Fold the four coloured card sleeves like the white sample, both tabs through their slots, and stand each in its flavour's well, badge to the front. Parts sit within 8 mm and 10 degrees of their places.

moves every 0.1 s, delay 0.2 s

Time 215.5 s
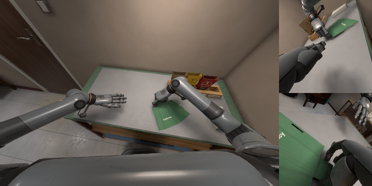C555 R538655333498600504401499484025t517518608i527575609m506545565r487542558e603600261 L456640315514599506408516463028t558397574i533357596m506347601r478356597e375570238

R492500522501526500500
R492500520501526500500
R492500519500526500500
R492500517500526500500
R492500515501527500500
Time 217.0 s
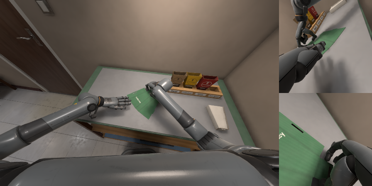C555 R526657356502600501457500590025t517518608i527575609m506545565r487542558e579617257 L463654319515599506408516463028t558397574i533357596m506347601r478356597e382585243

hold
hold
hold
R500502500
R500504500
hold
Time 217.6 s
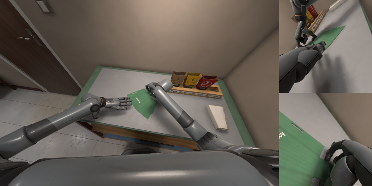C555 R526658356500600500458500591025t517518608i527575609m506545565r487542558e579617257 L464656319515599506408516463028t558397574i533357596m506347601r478356597e382586243

hold
hold
R500503500t500502500i500498500 L505507501500499500500
R501501500t500501500i500500501 L509515501500498500500
R501499500t500499500i500501500 L508519500
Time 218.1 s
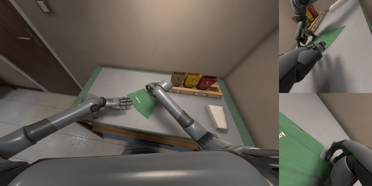C555 R525658357500600500458500591025t517518607i527575608m506545565r487542558e579617257 L464656320515599506408516463028t558397574i533357596m506347601r478356597e382586243

R500496500t500498500i500502500 L504518500
R500490500t500497500i500503501 L502515500
R500484499t500493506i500507507m500499504r500499504 L500512499
R500480500m500499507r500499505 L500509499499500501500
R501480501m500499507r500499506 Lr500501501
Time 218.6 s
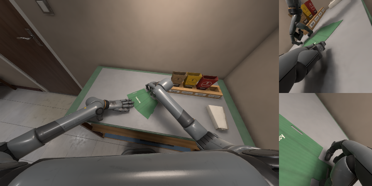C555 R526655356500600500458500591029t517516608i527578610m506545566r487542559e579617257 L467664320516598508409517462030t558397574i533357596m506345598r478355596e386591244

R501487501t500498502m500500505r500499504 Li500501501
R500496501r500499503 Lm500504505r500502502
Li500502502m500505506r500503503
Rm500500501r500500501
Lm500506507r500503503
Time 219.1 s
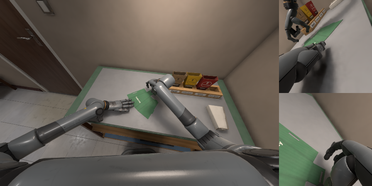C555 R526648357500600500458500591037t517510614i527583616m506544574r487540566e580616259 L467665320517598509410519461030t558397574i533356595m506344597r478355595e386592243

Li500502502m500506507r500503503
R500501501 Lm500506507r500503504
Li500502502m500506508r500502503
Li500502503m500507508r500503504
Lm500508509
Li500502502m500508509
Lm500508509
R494502500t500505494i500495493 Lm500508509
R482504499
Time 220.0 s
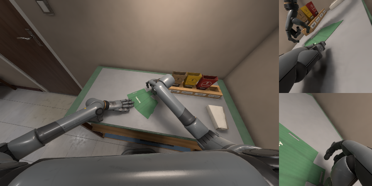C555 R526648357500600500458500591037t517510614i527583616m506543575r487540567e580616259 L468664320518598509410520462029t558397574i533358597m506345599r478356597e386592243

R468506497499500499500t500504495i500496495 Li500501502m500509509
R458508495t500504499i500496499m500500499r500500499
R451509494499500499500t500501499i500499500m500501500r500500501 Li500501501m500509510
R447509494498500500500r500500501 Lm500509510r500502502
R450509495m500500501e478497515 Lm500510510
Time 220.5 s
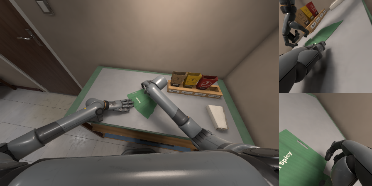C555 R513651355501600499458501591028t517516608i527577609m506543575r487540566e573617261 L468664320518598509410520462028t558397574i533358597m506346600r478356598e386592243

R458509495499499500500e491492520 Lm500510510
R471511497e496492516 Lm500510511
R484514498r500500499e496497507 Li500500501
R494513498e498501500 Lm500511511r500501501
R500507497 Li500501500
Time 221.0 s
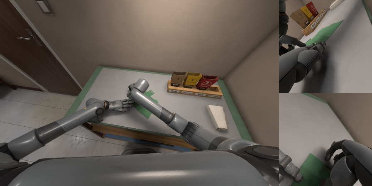C555 R490656352502600497457504590028t517516607i527577609m506544575r487540567e563615269 L468664320518598509410520462028t558397574i533358597m506346600r478356598e386592243

R502505495 Li500503502
R503505494t501499501 Li500503503
R504504494 Li500499498
R504504495t501498501 Li500498497
R503504497i500497501 Li500498496r500499500
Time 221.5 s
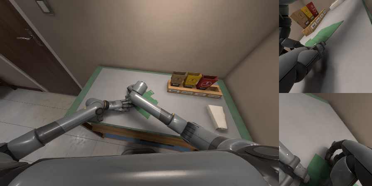C555 R488658350501600498457503590027t517517607i527578609m506544575r487540566e563615268 L468664320518598509410520462027t558397574i533359599m506347601r478357598e386591243

R503503498499500499500 Li500498496
R503501498i500495500 Li500498496m500511511
R503500498t499500500i499494500 Li500499496r500500499
R503497498i499493499 Li500499496
R503493497i499491498
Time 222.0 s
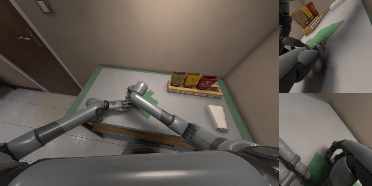C555 R489657349501600497457503590030t518515608i527581610m506544575r487540566e564616267 L468664320518598509410520462028t558397574i533358598m506346600r478355597e386591243

R503490496 Li500500501m500512512
R504488493i499489497 Li500501503r500500501
R506489490e501504490 Lm500512513
R508490486i499488497 Li500500501
R510494483i499488497 Lm500513513r500500499
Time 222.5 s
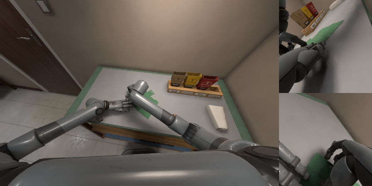C555 R489652348501600497457503590030t517516608i527581610m506544575r487540566e565616267 L468664320518598509410520462029t558397574i533357596m506346600r478355596e386591243

R512499481 Lm500511512r500499498
R511504483 Lm500512512r500501500
R509504486i500500501 Lr500499499
R507504489i500502501
R505505492i500503501 Li500500499r500499498
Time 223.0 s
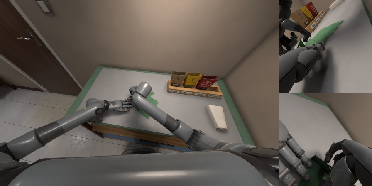C555 R493649340501600497457503590024t517516608i526570607m506544575r487540566e568618260 L468664320518598509410520462029t558397574i533357597m506346601r478356598e386591243

R503505495i500503501 Lm500512512r500499497
R502503498i500503501 Lm500513512r500500499
R500494502i500503501
R498479506i500503501 Lm500513512r500499498
R504476502500496500500i500502501 Lr500499497
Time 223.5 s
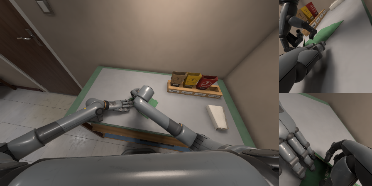C555 R495651336501600497457503590026t517516608i526574608m506544575r487540566e570619256 L468664320518598509410520462028t558397574i533357596m506346601r478356598e386592243

R518489489501489501500 Lm500513513
R533502477502482501500i500501500 Lr500498497
R543505470502477502500 Lr500499496
R546507467502475502500
R545511467502475502500 Lr500498496
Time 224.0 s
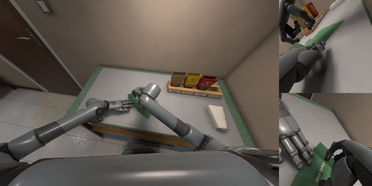C555 R503644331501600499444501583028t517516608i527577610m506544575r487540566e579618253 L468664320518598509410520462028t558397574i533357596m506347601r478356598e386592243

R536517474501480501500 Lm500514513r500500501
R523526484500488501500
R511529494500494501500
R504525498 Lm500514513
R500516501
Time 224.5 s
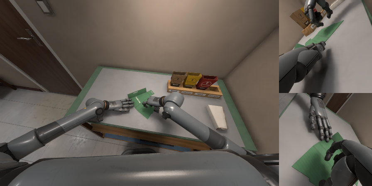C555 R522651317497600502417497556028t517516608i527577609m506544575r487540566e603607238 L468664320518598509410520462028t558397574i533357596m506347601r478355596e386592244

R496507503
R494506505
R493506506 Lm500514513
R492506506t500501500 L497508499
R492506506 Lm500514514
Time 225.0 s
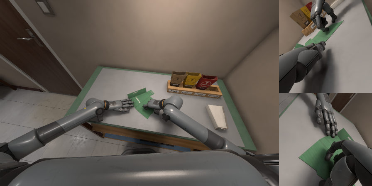C555 R522658317497600502416496555029t517515608i527577609m506544575r487540566e602607238 L467664321518598509410520461028t558397574i533357596m506347601r478356597e386592244

R493506505
hold
Rt500503500
R495506503500500501500t500504500
Rt500505499 Lm500513513
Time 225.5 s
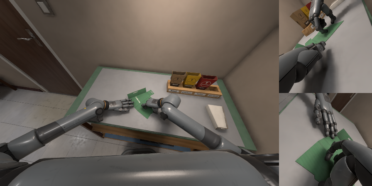C555 R520657318498600502416497555030t517513608i527577609m506544575r487540566e601609241 L467664321518598509410520461028t558397574i533357596m506347602r478356597e385592244

R496506503
R499505501t500506499 Lm500513512
R501503500501501501500 Lm500512512
R500500501t500506499i500499500
R500497501500502500500 Lm500514513
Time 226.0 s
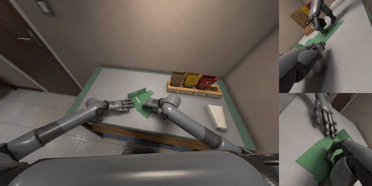C555 R521657318498600501416497554030t517514608i527577609m506544575r487540566e601608240 L467664321518598509410520461028t558397574i533357596m506347601r478356597e385592244

R499493502499502499500
R497489503498502497500 L498507499
R495484506496502494500t501504499 Lm500514513
R493482508494503491500
R490480511492504490500t501504499 Lm500514513
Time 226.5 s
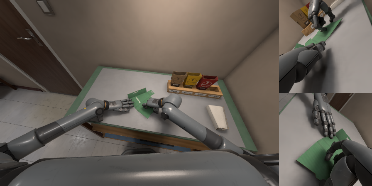C555 R521655317500600500418499557027t517516608i527577609m506544575r487540566e601608240 L468664320518598509410520462028t558397574i533357596m506347601r478356597e386592243

R487480515491504489500
R485482518490504488500
R483485519490505488500 Lm500514513
R482489520491505489500
R482493520491504489500t501503500
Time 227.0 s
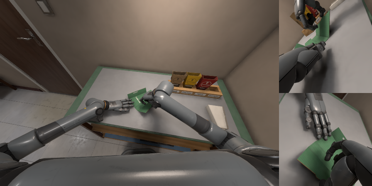C555 R518645323518597485423523560027t517516607i527577609m506544575r487540566e593609259 L468664320518598509410520461028t558397574i533357596m506347601r478356597e386592243

R483497519492503490500t501502500
R487499517494504494500 Lm500514514
R498498509500507504500
R510496502507509514500t501500500
R519495498512511521500
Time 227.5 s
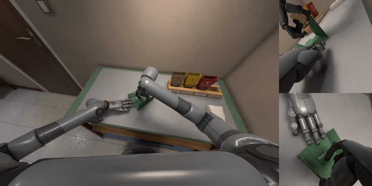C555 R510641332533589469434545560026t517518607i527577609m506544575r487540566e579605278 L468664320518598509410520462028t558397574i533357596m506347601r478356597e386592243

R523495497513514524500t500499501
R524497498513516524500t499498501
R526499500512518523500t499498500
R530505502507523521500
R532512505502526519500
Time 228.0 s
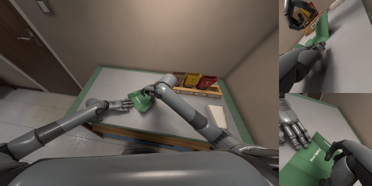C555 R517639332493599484440508580026t518517608i527577609m506544575r487540566e591612254 L468664320518598509410520462028t558397574i533357596m506347601r478356597e386591243

R533517507498529517500
R530521508496528514500
R519528508496520510500
R507532510498512506500
R496526514499506503500
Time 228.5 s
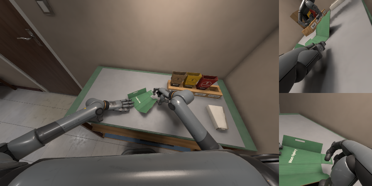C555 R533645334458591501485492599028t517516607i527577609m506544575r487540566e588617227 L468664320518598509410520462028t558397574i533357596m506347601r478356597e386592243

R488516516
R486508517 Lm500515513
R486503516
R489495513
R491489511 Lm500515514
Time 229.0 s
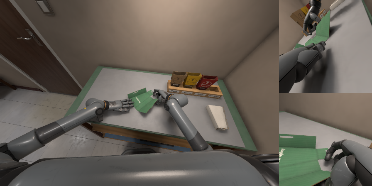C555 R531656341453588504497493600028t517516607i527577609m506544575r487540566e581620230 L468664320518598509410520462028t558397574i533357596m506347601r478356597e386592243

R492487509
R492488509
R492490510 Lm500516515
R491493511
R487495515t501500501
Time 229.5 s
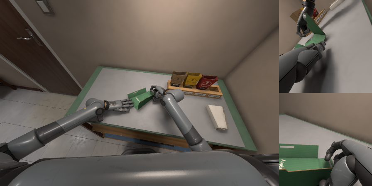C555 R526651347453588504497493600028t516516608i527577609m506544575r487540566e578621236 L468664320518598509410520462028t558397574i533357596m506347601r478356597e386592243

R485497518
R485497517
R488497514t501500500
R491495512500500499500 Lm500516515
R493495511500499499500
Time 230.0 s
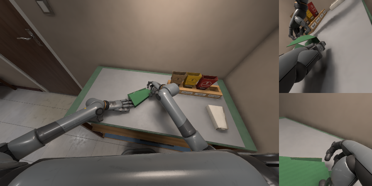C555 R519647354453588504496493600028t517516608i527577609m506544575r487540566e574621245 L468664320518598509410520462028t558397574i533357596m506347601r478356597e386592243

R494496509501499499500
R495498508500497497500
R494502505498488491500
R492506502497479484500
R491508500497472479500
